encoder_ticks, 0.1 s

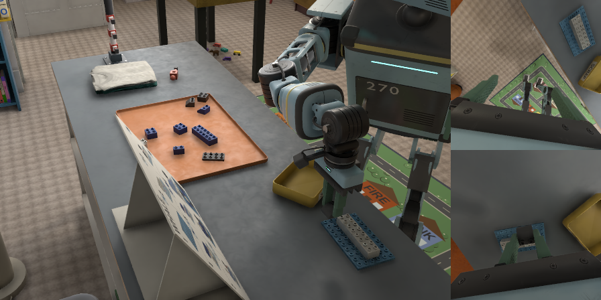R joints 118 6 -74 60 78 -101 91, 623 -39 102, -1 0 -100, -64 -77 0, 30. L joints 151 48 -94 117 -66 97 -110, 428 204 235, 0 0 -100, 0 -100 0, 110. Torso joints 310. Base. Camera 1453 130 780, -74 -39 -55, -46 89 0
3389,2117,1208,2726,2933,904,3084,30,3766,2595,983,3379,1299,3149,794,110,310,0,0,2048

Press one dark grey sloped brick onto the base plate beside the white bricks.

3382,2034,1188,2609,2915,951,3079,1,3766,2594,983,3378,1300,3148,795,110,310,0,0,2048
